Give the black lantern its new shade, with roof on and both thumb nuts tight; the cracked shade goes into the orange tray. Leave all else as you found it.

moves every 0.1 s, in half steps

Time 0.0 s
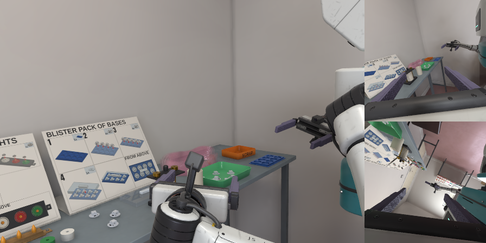C509 R592558512423508437563529427128e698584512 L507558416521507597597507478128e564571333

hold
B501500503
B503500511
B506500523
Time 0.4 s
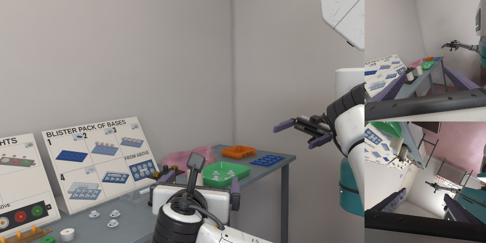C509 R590558511424508435564529429128e696584513 L507558414519507598598507480128e565571333

B509500535
R497500500 L499500498 B511501545
B513501554
R499500498 B515501562
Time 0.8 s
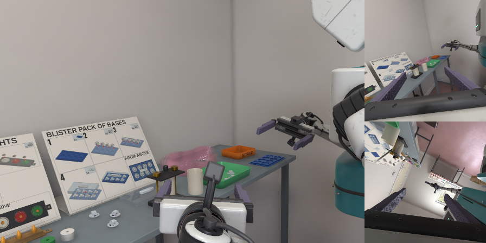C509 R573558508435508425574529439128e680584524 L506558399505507600600507495128e574571328

B517501569
L502500499 B519501574
B519501577
B519501577
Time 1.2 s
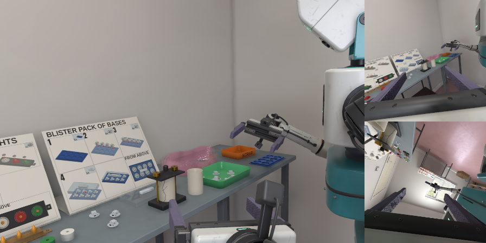C509 R553558499451508413584529455128e651584537 L508558379485507599599507515128e591571323

L500500500 B519501577
B519501575
R500500500500500500500 B518502571
R500500500 B517502565
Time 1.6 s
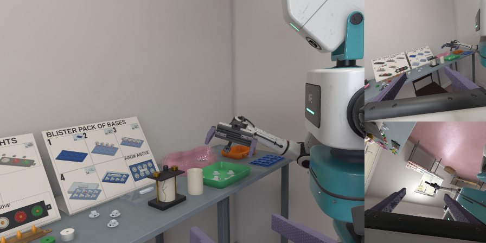C509 R530558483474508404593529477128e619584544 L517558356461507592592507539128e609571322

B515501558
B512500550
L500500502 B509500540
B507500529
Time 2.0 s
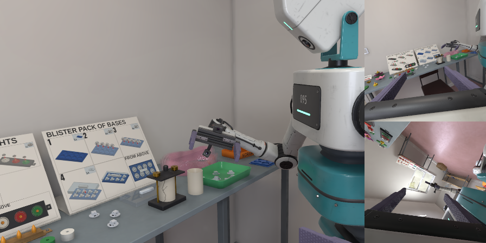C509 R519558471488508401595529491128e596584544 L524558343448507585586507551128e621571323

B504500518
R500500502 L498500502 B502500506
B503500492
R502500502 B508500477
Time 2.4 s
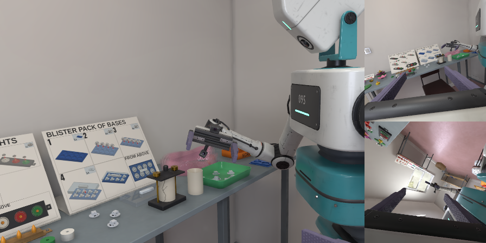C509 R518558471488508401595529491128e593584544 L523558343448507585585507552128e622571323

L496500502 B513500463
B517499451
R500500502 L498500502 B521499441
B523499434
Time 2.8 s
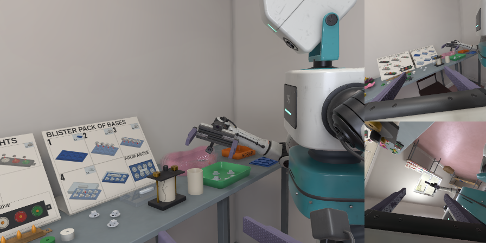C509 R516558483475508403593529478128e601584546 L504558356460507591591507540128e599571323

L498500502 B525498429
B525498427
R500500502 B525498429
B523499434
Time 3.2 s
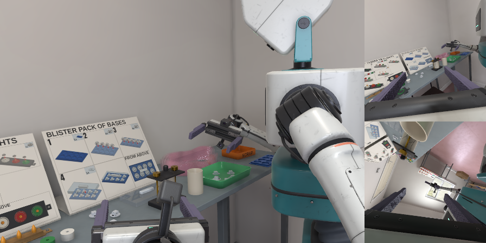C509 R518558504455508411586529459128e615584546 L478558383481507598598507519128e564571329

B520499442
B516499453
L501500497 B512499465
R499500498 L501500497 B507500479
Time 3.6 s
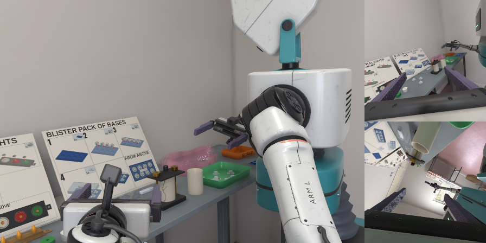C509 R522558517442508419579529446128e624584545 L465558403495507600600507504128e541571338

hold
L503500496
hold
hold
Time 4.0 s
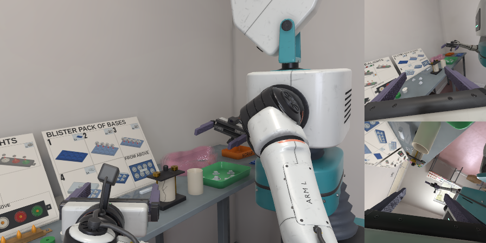C509 R522558518441508419579529445128e624584545 L464558404496507600600507503128e540571339

hold
hold
R487504493496502475494 L501506522496504500500
R473510488489506451485 L502514549491510500494
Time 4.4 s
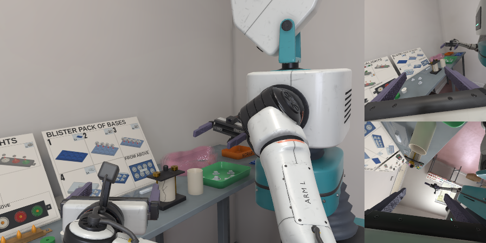C509 R520559517442513420581517444127e624582547 L464559408499509600600508501128e539571339

R462514484487512434500 L500520575488516502500
R458516482484518424487 L500524589485520501490
R458516482485524422500 L503526597485522501500
R459516484486528421492e444454551 L503526601487524500496
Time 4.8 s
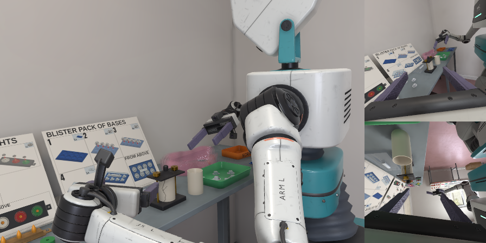C509 R513562513445534424572473436105e617572560 L464564425512518598599508487118e527568338

R459516484487532423500 L501526602488524502500
R456514483489536426491 L502526599489524501497
R459514484489540431500 L502524595491524500500
R462514484491544434492 L501524590491522500496
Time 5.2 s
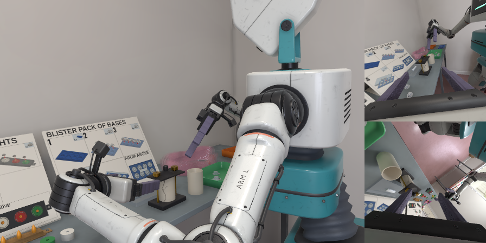C509 R504565510452557433528438427088e600563567 L465569447531526592594506467111e506563343

R463512486493546438500 L500522591493522499500
R463512486494550439491 L499522594496524497496
R460512485497554440500 L500522596498524496500
R460512485500558441492 L502522599498524496496
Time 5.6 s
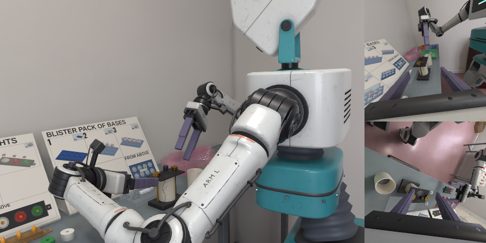C509 R495568506461576447470436430071e581556567 L465574467547528583586503450103e489567361

R462512484501562443500e402464471 L501522598498524496500
R462512484503566446491e407466464 L502520595500524496500
R460510485507568451500 L503516576500520496500
R461510487509570454492 L503510551499512498500
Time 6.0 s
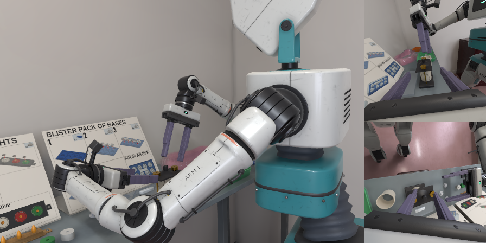C509 R486571503477592468415465461046e560547560 L465579487564526572575500434099e479570387

R462508484512572459500e427440458 L501506527500506500500
R462508484514574463491e430422456 L500502513
R463508486518574465500e436416449 L498502505
R464508488520574471496e437426434
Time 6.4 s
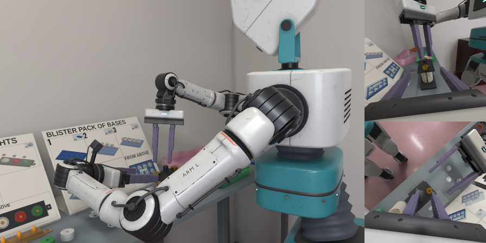C509 R478573500490598485401491505037e544532549 L466579490565526571574500432099e478569393

R466504489520564478500e449450432
R475502491516548487500e463464445
R486502496511530494500e481474469
R494500497504514498500e493480488 Le498496501
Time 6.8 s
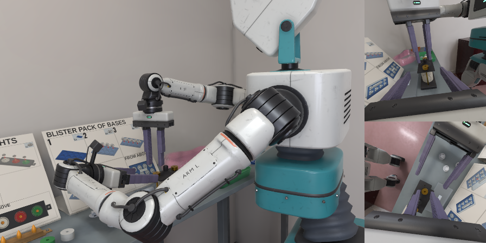C509 R473574498500600500409500542033e536523537 L465579490565526571574500433099e478569392

R497500499500504500500
hold
R500500500500500500500
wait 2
L511502512
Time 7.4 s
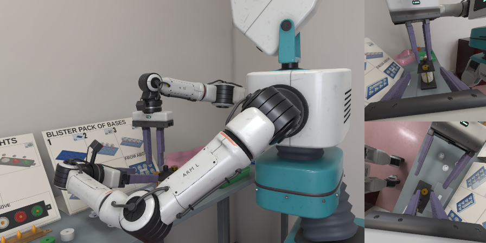C509 R473574498500600500409500542033e536521536 L465579490565526571574500433099e478569392

L529506528
R503516501500502500500 L543512541
R505536502500506500500 L548516547
R504542500500506500500 L546516548
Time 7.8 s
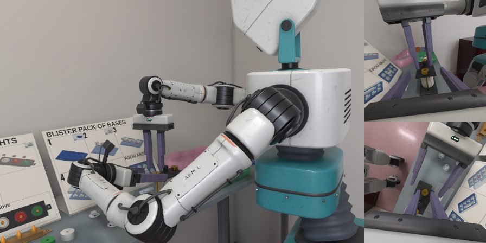C509 R473577498500600500410500544033e536523537 L473582498565526571574500432099e480572395

R501532502 L539514542
R500520500 L534512536
R500510500 L528512530
L518506520
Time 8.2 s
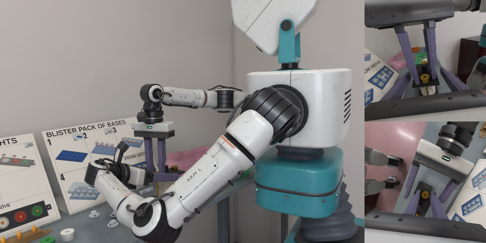C509 R473582498500600500411500545033e536526538 L481585506565526571574500433099e482575398

L507502508
hold
hold
L500500500500500500460
L500500500500500500460
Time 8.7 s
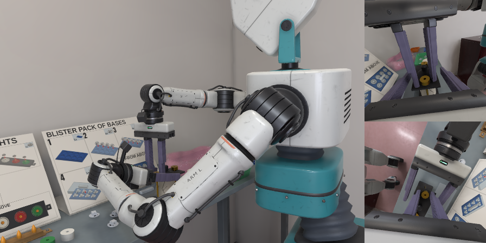C509 R474582498500600500411500545033e536526538 L482585507565526571574500433099e482575399

L500500500500500500460
hold
L500500500500500500460
L500500500500500500490
L500500500500500500490
L500500500500500500490
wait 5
R500500500500500500477
hold
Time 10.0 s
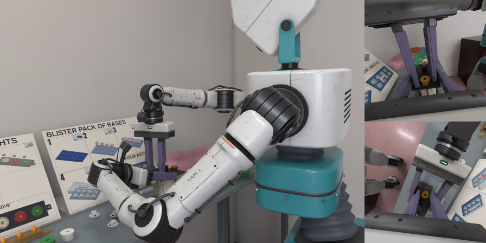C509 R474582498500600500411500545033e536526538 L482585507565526571574500433072e482575399

hold
hold
hold
hold
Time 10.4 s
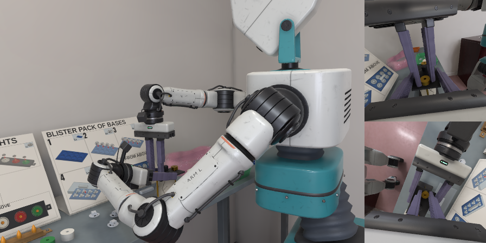C509 R474582498500600500411500545024e536526538 L482585507565526571574500433072e482575399

R498500501500488500500
R498500501500446500500
R498500501501406502500
R498500501501390502500
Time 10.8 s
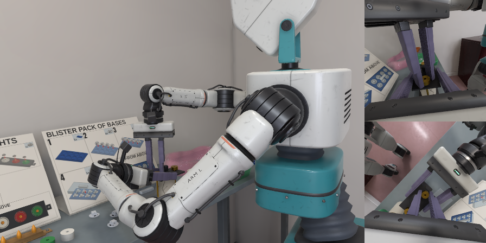C509 R474582498500600500400500500024e536526538 L482585507565526572574500433072e483575399

R498500501500386500500
R498500501500388500500
R498500501501390502500
R498500501500390500500
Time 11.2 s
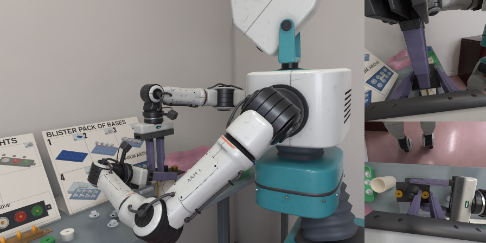C509 R474582498500600500433500426024e536524538 L482585507565526571574500433072e482575399

R498500501500390500500
R498500501498390501500
R498500501498388501500
R498500501500388500500
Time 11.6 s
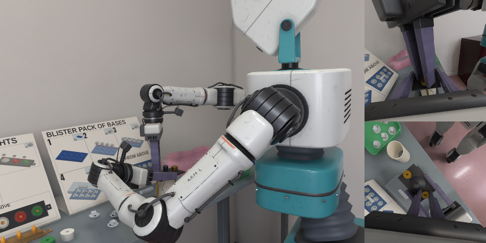C509 R474582498501600500499500400024e536523538 L482585507565526571574500433072e482575399

R497500499498390501500
R497500499498390501500
R497500499498390501500
R497500499500390500500
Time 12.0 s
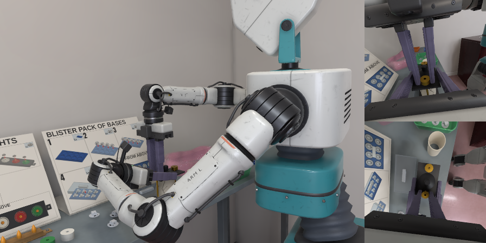C509 R474582498500600500580500440024e536523538 L482585507565526571574500433072e482575399

R497500499500390500500
R499500498500388500500
R499500498498388501500
R499500498500390500500
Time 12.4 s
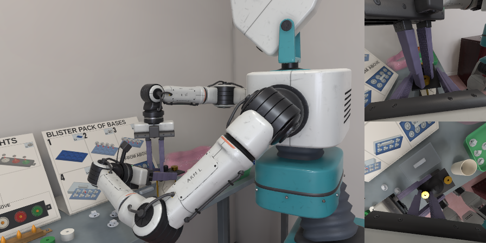C509 R474582498500600500598500518024e537522539 L482585507565526571574500433072e482575399

R499500498500390500500
R499500498500390500500
R500500500500390500500
R500500500500390500500
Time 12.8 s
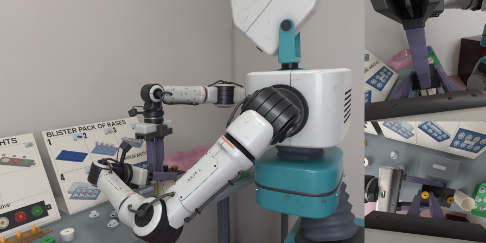C509 R474582498500600500562500579024e537521539 L482585507565526571574500433072e482575399

R500500500500388500500
R500500500500388500500
R500500500500404500510
R500500500502446499509
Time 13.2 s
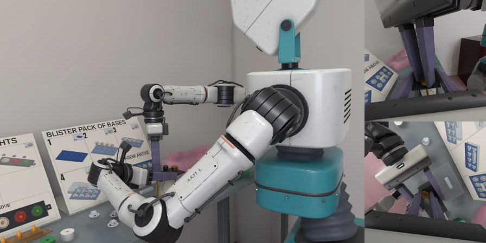C509 R473582498500600500482500598024e537521539 L482585507565526571574500433072e482575399

R500500500502482499500
hold
hold
hold
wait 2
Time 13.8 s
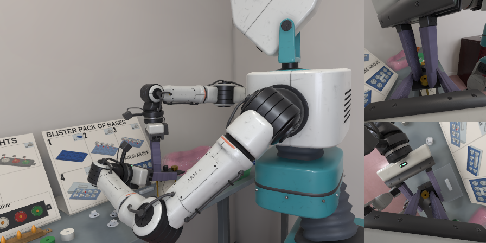C509 R474582498500600500479500598033e537521538 L482585507565526571574500433072e482575399

R500500500500546500500
R500500500498590501500
R500500500498606501500e498510501
R500500500500608500500
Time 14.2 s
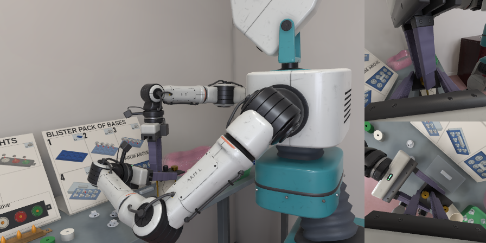C509 R473582498500600500531500595033e537522539 L482585507565526571574500433072e482575399

R500500500500608500500
R500500500500608500500
R500500500500608500500
R500500500500608500500
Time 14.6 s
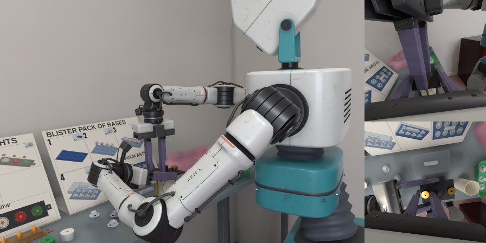C509 R474582498500600500591500542033e536522538 L482585507565526571574500433072e482575399

R500500500500608500500
R500500500498608501500
R500500500498608501500
R500500500500608500500
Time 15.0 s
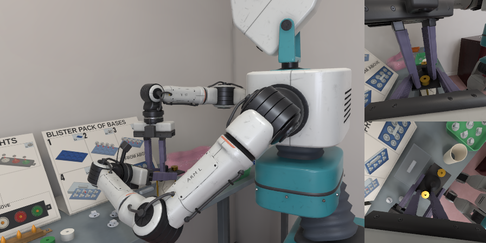C509 R474582498500600500593500463033e537523538 L482585507565526571574500433072e482575399

R500500500500608500500
R500500500500606500500
R501500502500606500500
R500500500500608500500
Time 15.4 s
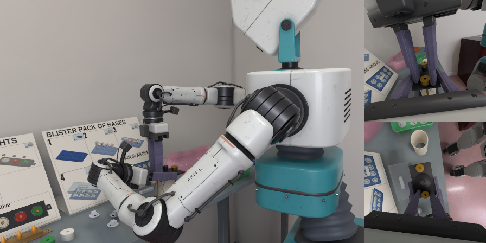C509 R474582498500600500547500412033e537523538 L482585507565526571574500433072e482575399

R500500500500608500500
R500500500500608500500
R500500500500608500500
R500500500500608500500
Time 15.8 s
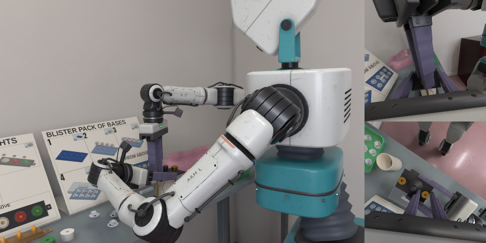C509 R474582498500600500459500409033e537523538 L482585507565526571574500433072e482575399

R500500500500608500500e499510498
R500500500500608500500
R500500500500608500500
R500500500500608500500
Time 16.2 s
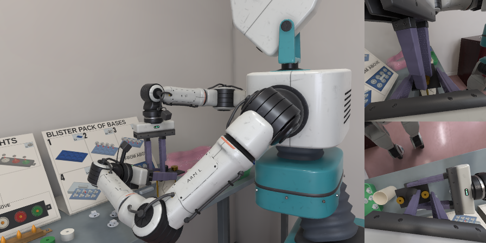C509 R474582498500600500405500467033e537525538 L482585507565526571574500433072e482575399

R500500500500608500500
R500500500500600500500
R500500500500562500500
hold
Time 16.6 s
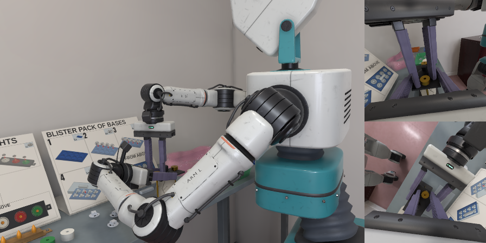C509 R474582498499600500406500533033e537525538 L482585507565526571574500433072e482575399

R500500500
R500500500500500500477
hold
hold
hold
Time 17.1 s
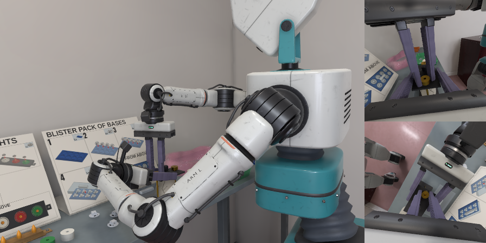C509 R474582498499600500406500534024e537525538 L482585507565526571574500433072e482575399

hold
hold
R500500500500492500500
R500500500500454500500
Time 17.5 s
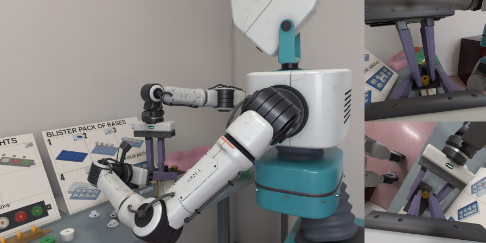C509 R474582498499600500404500528024e537525538 L482585507565526571574500433072e482575399

R500500500500414500500
R500500500500394500500
R500500500502390499500
R500500500502390499500
